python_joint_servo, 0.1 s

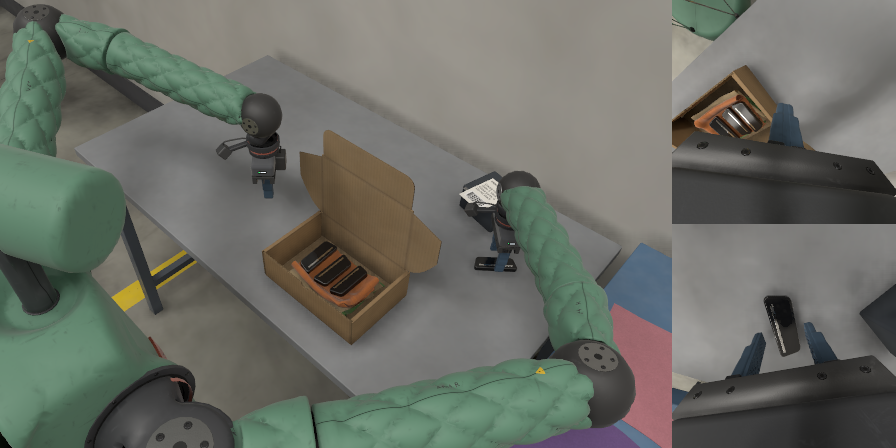R joints 89 36 -99 80 91 -79 93, 917 -207 36, 0 0 -100, 75 66 0, 55. L joints 114 56 -113 130 98 -80 25, 592 223 176, 0 0 -100, 71 70 0, 0. Torso joints 623. Base. Camera 14 -551 1052, 50 49 -72, 70 -71 1
right.servo_j([1.554, 0.624, -1.735, 1.404, 1.583, -1.387, 1.629])
right.gripper.move(0.055)
left.servo_j([1.986, 0.981, -1.966, 2.262, 1.711, -1.390, 0.430])
left.gripper.move(0.000)
torso.move(0.623)
base.move(0.000, 0.000, 0.000)

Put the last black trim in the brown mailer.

right.servo_j([1.550, 0.618, -1.759, 1.399, 1.575, -1.360, 1.633])
left.gripper.move(0.001)
